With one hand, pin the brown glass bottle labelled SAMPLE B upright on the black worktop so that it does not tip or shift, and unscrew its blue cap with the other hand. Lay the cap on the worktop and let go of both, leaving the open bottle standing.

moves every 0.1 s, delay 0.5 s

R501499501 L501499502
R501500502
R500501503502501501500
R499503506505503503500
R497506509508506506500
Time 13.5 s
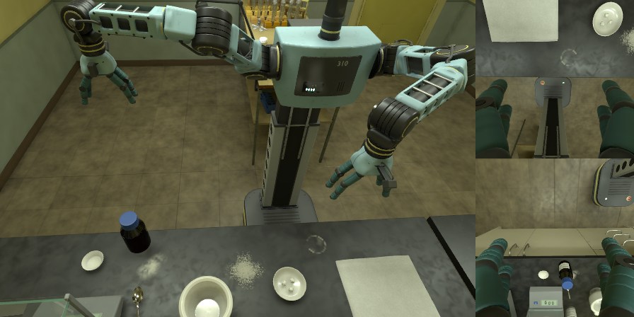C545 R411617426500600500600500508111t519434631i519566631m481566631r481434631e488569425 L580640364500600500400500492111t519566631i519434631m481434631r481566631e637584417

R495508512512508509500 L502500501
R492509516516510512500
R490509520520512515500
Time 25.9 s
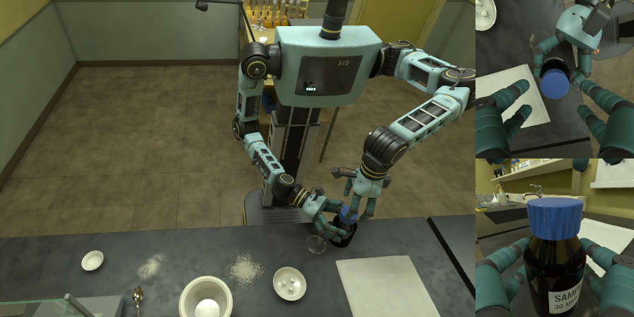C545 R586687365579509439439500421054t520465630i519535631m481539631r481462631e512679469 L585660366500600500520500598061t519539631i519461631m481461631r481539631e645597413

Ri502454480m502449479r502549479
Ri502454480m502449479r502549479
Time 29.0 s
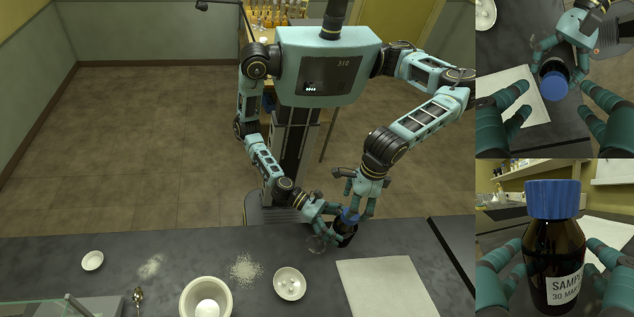C545 R586691365579509439439500421076t519454631i519546631m481547631r481454631e513679469 L585660366500600500520500598061t519539631i519461631m481461631r481539631e645597413

L500513501500511500500t500492499i500512499m500512499r500487499
Rt500505500i500495500m500495500r500505500 L500511502500509500500t500495500i500505500m500505500r500495500
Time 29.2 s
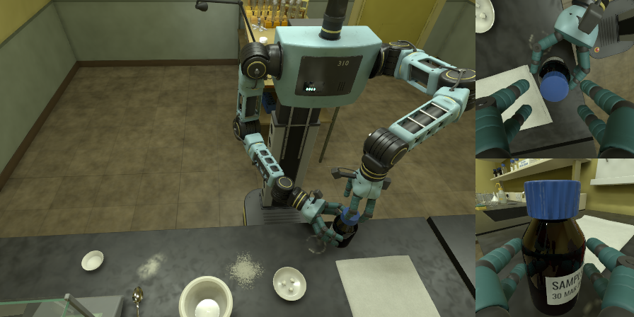C545 R585691365579509439439500421076t519454631i519546631m481547631r481454631e513679469 L585662365500600500527500596061t519539631i519461631m481461631r481539631e645598413

L500508501500507500500t500488500i500512500m500512500r500488500
R500499501t500505500i500495500m500495500r500505500 L500505501500505500500t500488500i500512500m500512500r500488500
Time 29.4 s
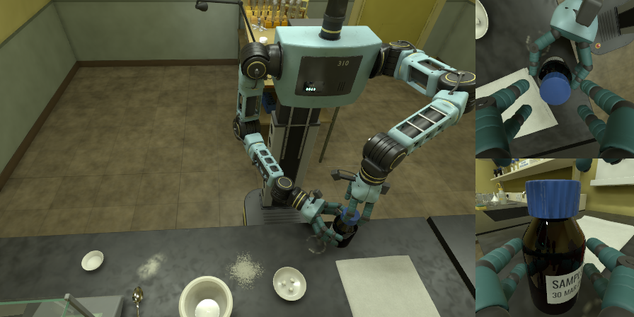C545 R585691365579508439439500421076t519454631i519546631m481547631r481454631e513679470 L586666365500600500536500593061t519539631i519461631m481461631r481539631e645600413

Rt500505500i500495500m500495500r500505500 Lt500488500i500512500m500512500r500488500
Rt500505500i500495500m500495500r500505500 Lt500495499i500508499m500508499r500492499
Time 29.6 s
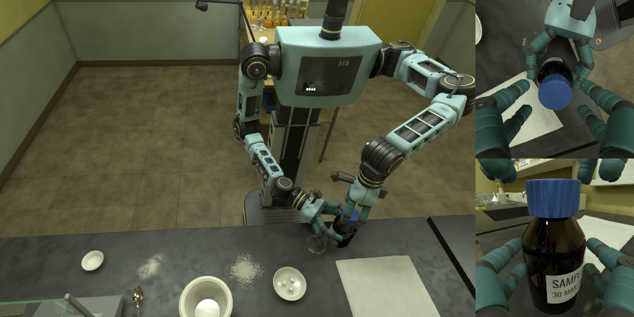C545 R585691365579508439439500421076t519454631i519546631m481547631r481454631e513679470 L586668365500600500543500590060t519538631i519462631m481462631r481538631e645602412

Rt499500500i500500499m500495500r500501500 Lt500488495i500520492m500521492r500479492
Rt500507499i500489499m500489499r500511499 Lt500480491i500531485m500533484r500467484
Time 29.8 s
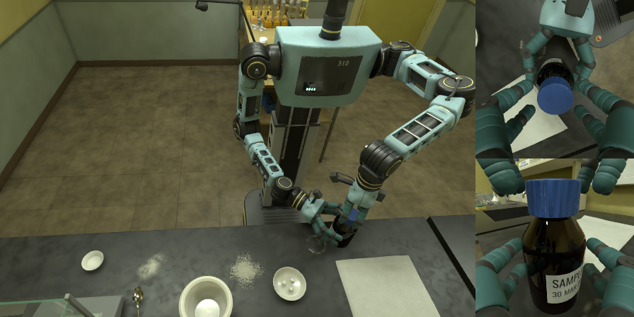C545 R585691365579508439439500421072t519456631i519545631m481545631r481455631e513679470 L586670365500600500548500588049t519533631i519468631m481468631r481532631e645603412

Rt500520497i500469494m500469494r500531494
Rt500533491i500452484m500453484r500548484 Lt500483493i500528486m500530485
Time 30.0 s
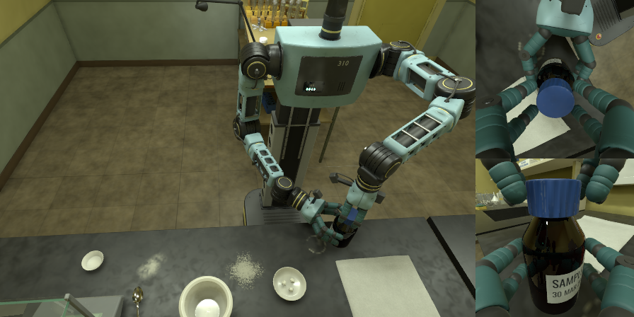C545 R585691365579508439439500421067t519459631i519542631m481542631r481458631e513679470 L586671365500600500550500586034t519525631i519475631m481475631r481525631e645603412

R500501501t500535490i500449480m500449480r500551480 L501499502
R500502501
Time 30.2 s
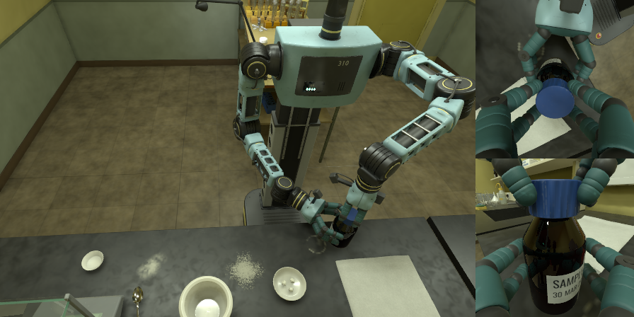C545 R585691365579508439439500421065t519460631i519541631m481541631r481459631e513679470 L586671365500600500551500586028t519523631i519478631m481477631r481524631e645603412

hold
Lt499482493i500530485m500531484r500467484
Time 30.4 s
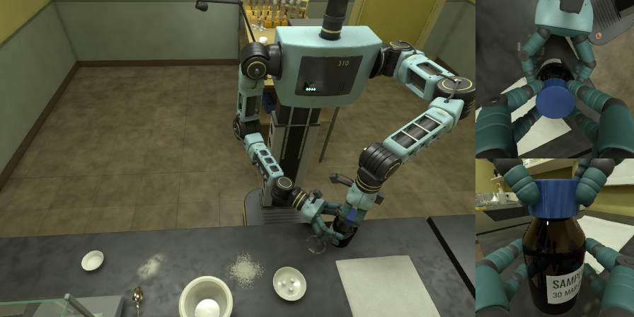C545 R585691365579508439439500421063t518461631i519540631m481540631r481460631e513679470 L586671365500600500551500586023t519520629i519480630m481479630r481522630e645603412

Lt499479491i500534481m500535480r500464480
Lt499477489i500537477m500539476r500460476
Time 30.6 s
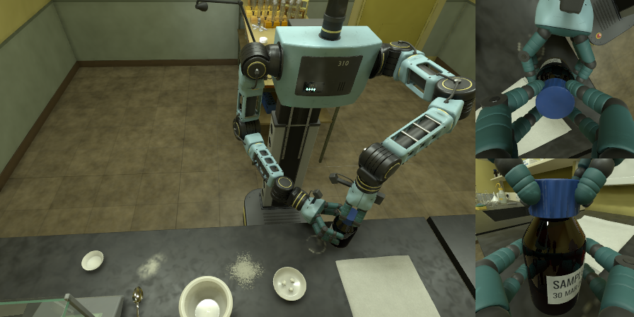C545 R585691365579508439439500421061t519462631i519539631m481539631r481461631e513679470 L586671365500600500551500586023t519520629i519481630m481479630r481522630e645603412

Lt499475488i500539475m500540474r500459474
Lt499476488
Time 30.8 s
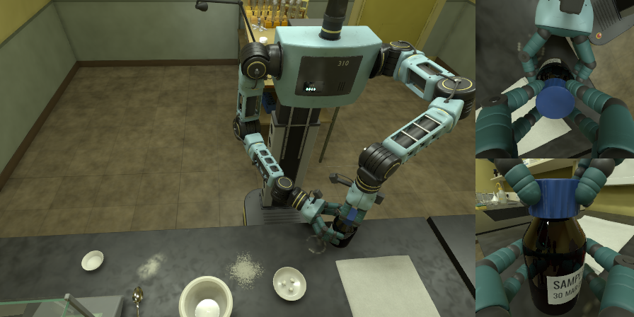C545 R586691365579508439439499421060t519462630i519539631m481539631r481462631e513679469 L586672365500600500551500586023t519520629i519481630m481480630r481521630e645603412

R499502502 L500499501500494500500
L500498501500482500500
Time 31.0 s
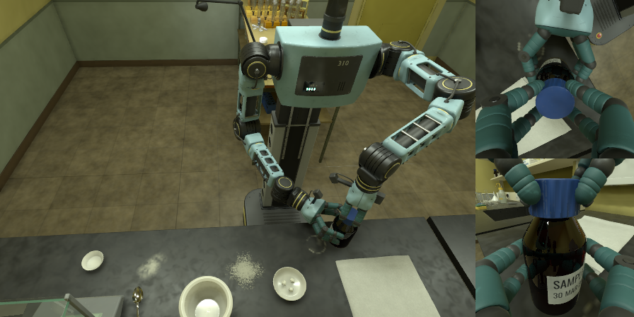C545 R586691365579508439439499421060t519462630i519539631m481539631r481462631e513679469 L586672365500600500551500586023t519520629i519481630m481480630r481521630e645603412

L500498501500465500500
L501498501500447501500
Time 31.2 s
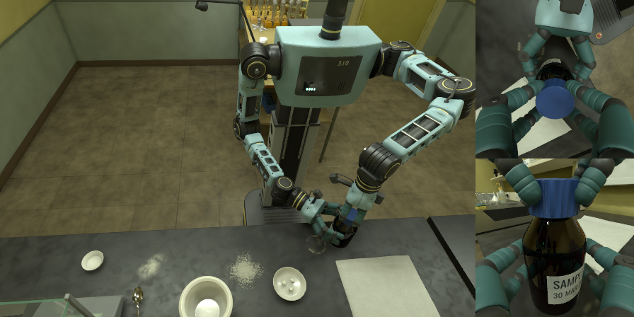C545 R586691365579508439439499421060t519462630i519539631m481539631r481462631e513679469 L586672365500600500551500586022t519519629i519481630m481480630r481521630e645603412

R499502500 L501498500500434501500e498494500
L501498500500428500500
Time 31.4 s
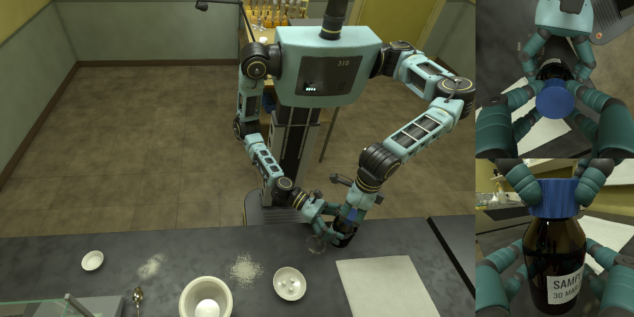C545 R586691365579508439439499421060t519462630i519539631m481539631r481462631e513679469 L586672365500600500550500586022t519519629i519481630m481480630r481521630e645603412

L502498500500426500500
L502498501500426500500
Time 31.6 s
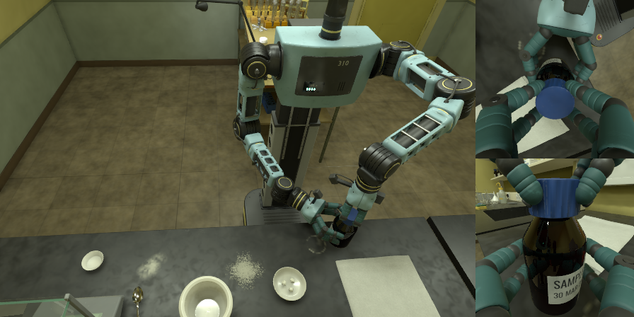C545 R586691365579508440440499420060t519463630i519539631m481539631r481462631e513679469 L586672365500600500541500591022t519520629i519481630m481480630r481521630e645603412

L502498501500426500500
L502498502500426500500e497491501
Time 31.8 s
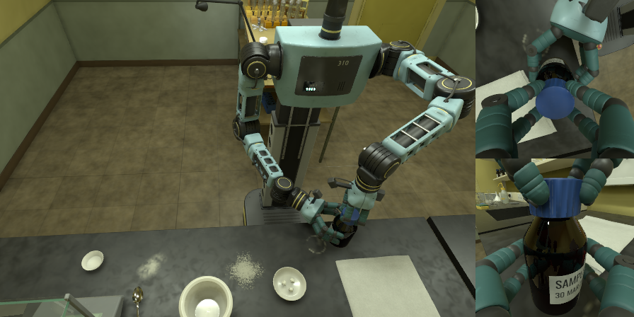C545 R585691366580508441441499420060t519463630i519540631m481539631r481462631e513679469 L586672365500600500512500599022t519520629i519481630m481480630r481521630e645602412

L502498502500426500500
L502498502500426501500
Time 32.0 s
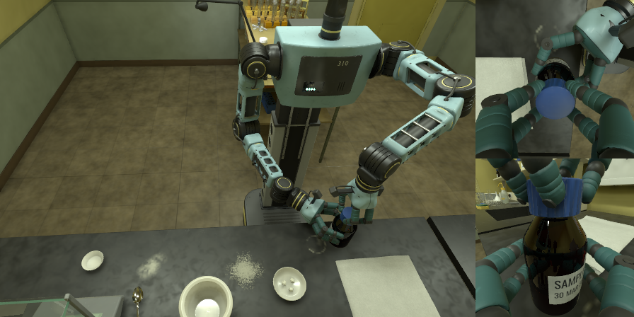C545 R585691365580508440440499420060t519463630i519539631m481539631r481462631e513679469 L586671365500600500470500596022t519519629i519481630m481480630r481521630e644601412

L501498502500427500500
L501498502500427500500
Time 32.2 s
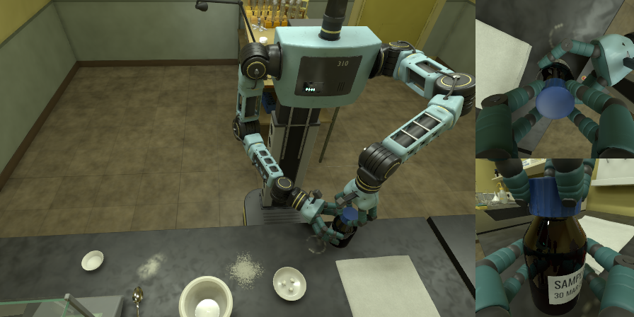C545 R585691365579508439439499421060t519463630i519539631m481539631r481462631e513679469 L586671365500600500433500574022t519519629i519481630m481480630r481521630e644600413

L501498502500427500500e496490502
L501498502500426500500
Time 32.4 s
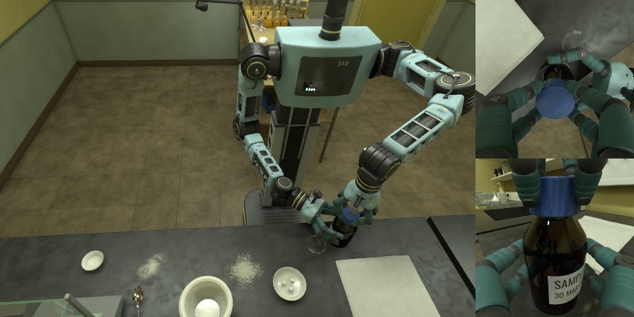C545 R585691365579508439439499421060t519463630i519539631m481539631r481462631e513679469 L586671365500600500408500540022t519519629i519481630m481480630r481521630e643599413

L501498502500427500500
L501498502501427500500
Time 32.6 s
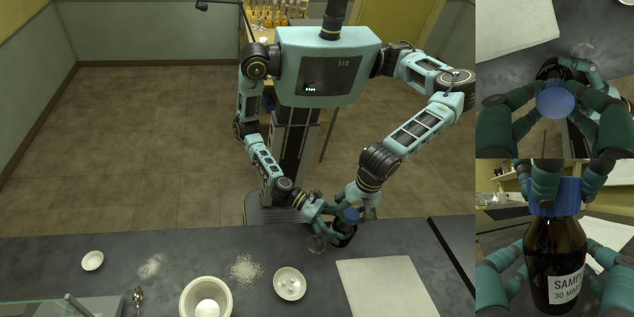C545 R585691365579508439439499421060t519463630i519539631m481539631r481462631e513679469 L586671365500600500400500498022t519520629i519481630m481480630r481521630e643597413

L501498502500427500500
L501498502500427500500e493488503
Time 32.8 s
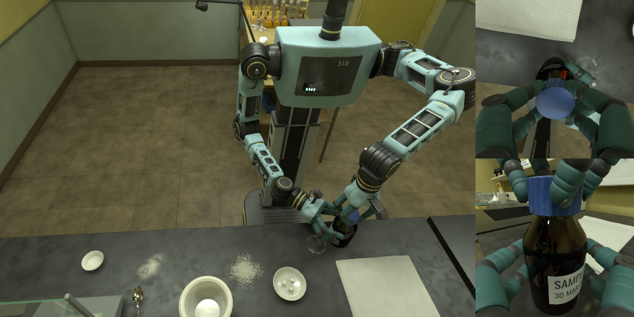C545 R586691365579508439439499421060t519463630i519539631m481539631r481462631e513679469 L586671365500600500410500457022t519520629i519481630m481480630r481521630e643596413

L501498502500427500500
L500498502501427500500
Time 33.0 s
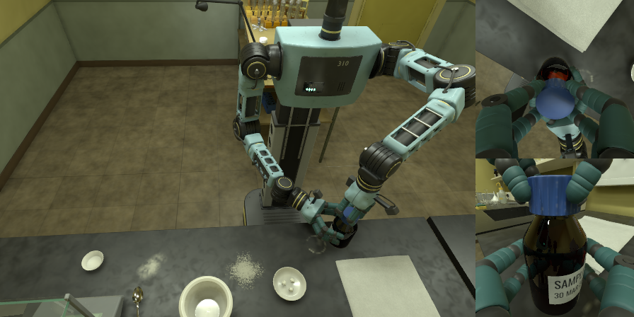C545 R585691365579508439439499421060t519463630i519539631m481539631r481462631e513679469 L586671365500600500436500423022t519519629i519481630m481480630r481521630e642594413

L500498502501426500500
L500498502501426500500
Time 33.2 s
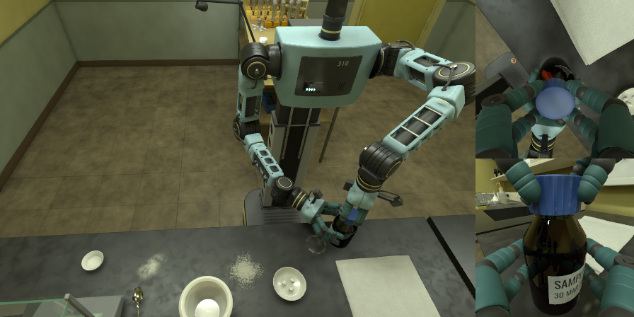C545 R585691365579508439439499421060t519463630i519539631m481539631r481462631e513679469 L586671365499600500473500404022t519519629i519481630m481480630r481521630e641593414

L500498502500427500500e494493502
L500498501500427500500
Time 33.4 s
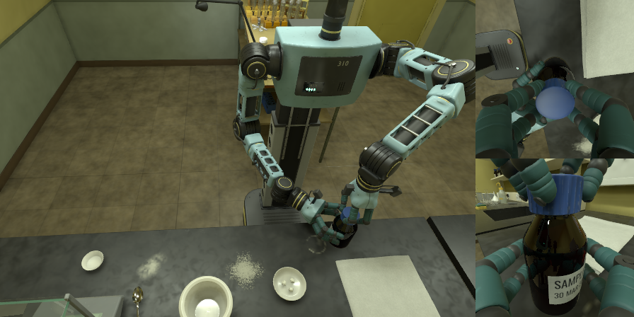C545 R586691365579508439439499421060t519463630i519539631m481539631r481462631e513679469 L586671365499600500515500401022t519519629i519481630m481480630r481521630e640591414

L501498501500433500500t499488496i500522491m500523490r500477490
L501498501501444500500t500501500i500501500m500501500r500501500
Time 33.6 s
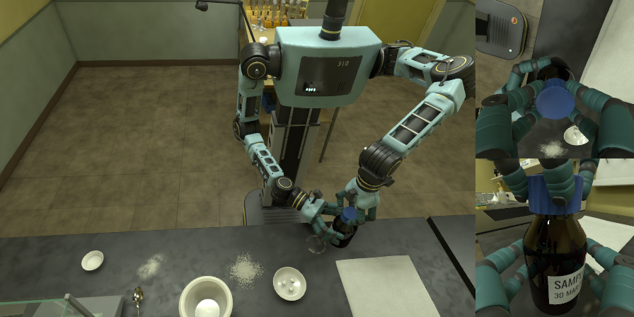C545 R586691365579508439439499421060t519463630i519539631m481539631r481462631e513679469 L586671365499600500545500411022t519519629i519481630m481480630r481521630e639590414

L501498501501464500500t500502500i500498500m500498500r500502500
L501499501500487500500t500504500i500497500m500497500r500504500
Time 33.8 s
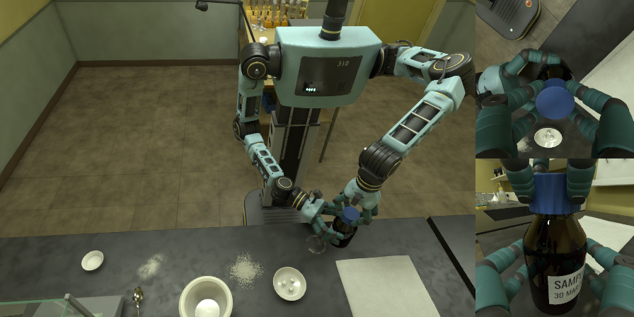C545 R586691365579508439439499421060t519463630i519539631m481539631r481462631e513679469 L586671365499600500585500447022t519519629i519481630m481480630r481521630e637588415

L501499502500515500500t500503500i500497500m500497500r500504500
L501499502500543500500r500503500
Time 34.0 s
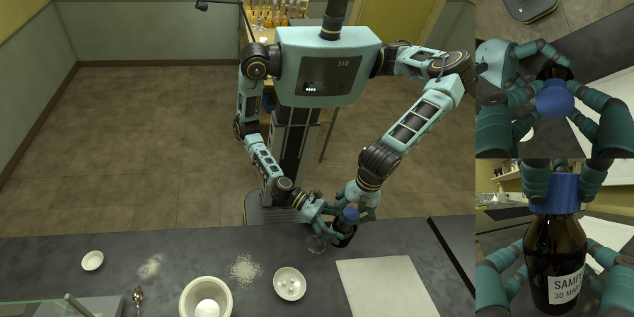C545 R585691365579508439439499421060t519463630i519539631m481539631r481462631e513679469 L586671365500600499599500486022t519519629i519481630m481480630r481521630e636586415

L500500501500563500500i500498499
L500500501500573500500m500499499
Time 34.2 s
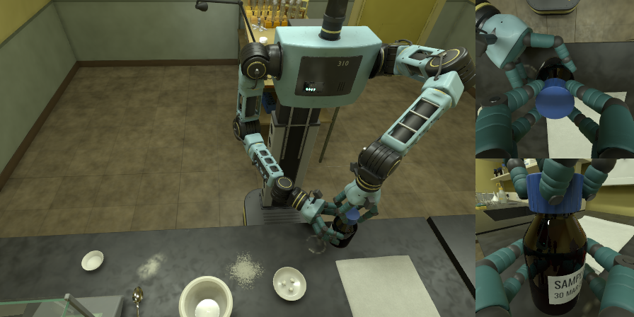C545 R585691365579508439439499421060t519463630i519539631m481539631r481462631e513679469 L586671365500600500598500518025t519521629i519479630m481478630r481523630e635586416

L500500501500576500500
L500500501499576500500i500501500m500500499
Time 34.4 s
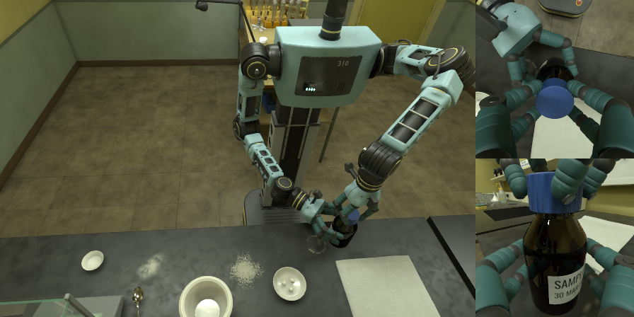C545 R585691365579508439439499421060t519463630i519540631m481539631r481462631e513679469 L586671365500600500597500525028t519522629i519478630m481476630r481524630e635585416

L500500500499577500500t500502501i500498501m500499501r500501501
L500500501499577500500m500499501r500501500
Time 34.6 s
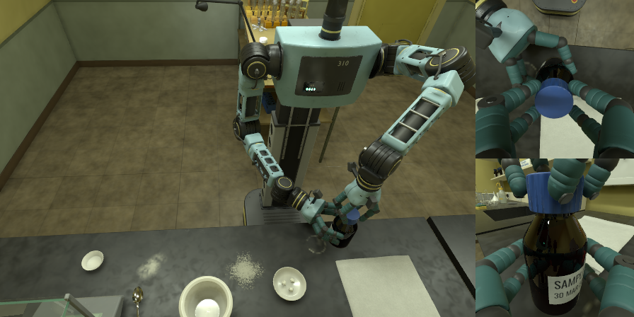C545 R586691365579508439439499421060t519463630i519539631m481539631r481462631e513679469 L586670365500600500600500507032t519524629i519476630m481475631r481526630e636586416

L500499501500577500500t500503501i500497501m500498501
L500500501500577500500i500497501r500501500
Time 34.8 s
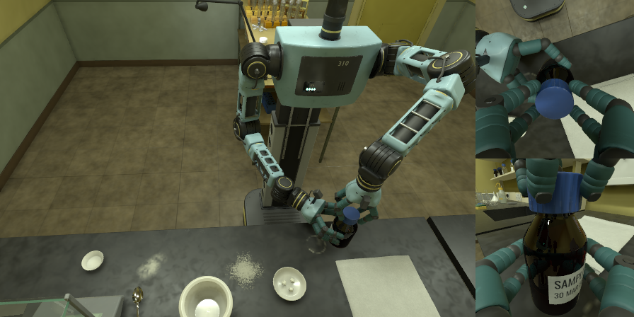C545 R586691365579508439439499421060t519463630i519539631m481539631r481462631e513679469 L586670365499600500590501456033t519524629i519475630m481474630r481526630e639589415

L500500500499577500500t499502501
L500500501499577500500t499502501m500499501r500501501
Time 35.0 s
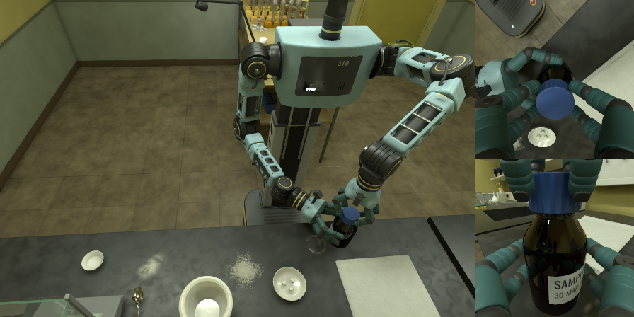C545 R586691365579508439439499421060t519463630i519539631m481539631r481462631e513679469 L586670365499600500562500421033t519524629i519475630m481474630r481527630e640591414

L500499501499568500500t499490500i500510500m500510500r500490500e502505499
L500500501500552500500t500492498i500512497m500512497r500488497
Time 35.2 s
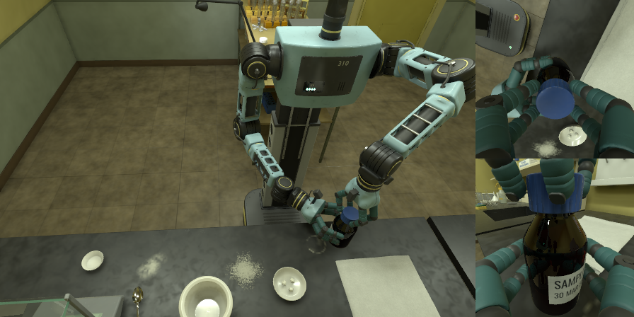C545 R586691365579508439439499421060t519463630i519539631m481539631r481462631e513679469 L586670365499600500521500402036t519526630i519474630m481473630r481527631e641593414

L500500501500527500500t500497500i500504500m500504500r500496500
L500500501500500500500t500503500i500501500r500501500
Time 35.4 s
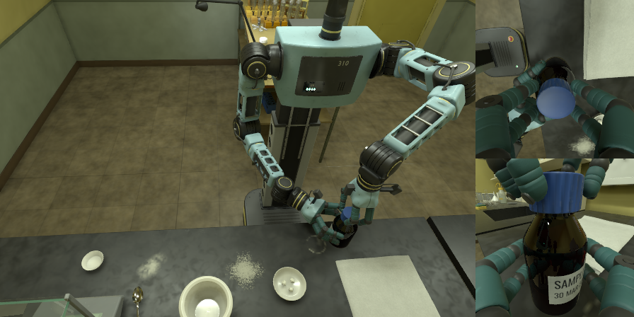C545 R586691365579508439439499421060t519463630i519539631m481539631r481462631e513679469 L586670365500600501477500403038t519527630i519472631m481472631r481528631e642595413

L500499501500473500500t500487497i500517495m500518494r500481494
L500499501500451500500t500475490i500534484m500535483r500464483
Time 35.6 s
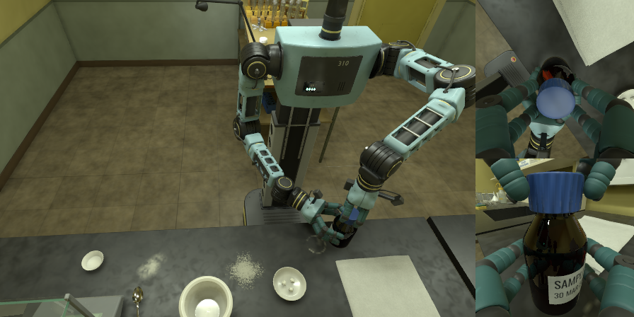C545 R586691365579508439439499421060t519463630i519539631m481539631r481462631e513679469 L586670365499600500437500422040t518528631i519472631m481472631r481528631e643597413

L500499501500437500500t500467484i500543473m500544472r500455472
L500499501500430500500i500542472m500542473
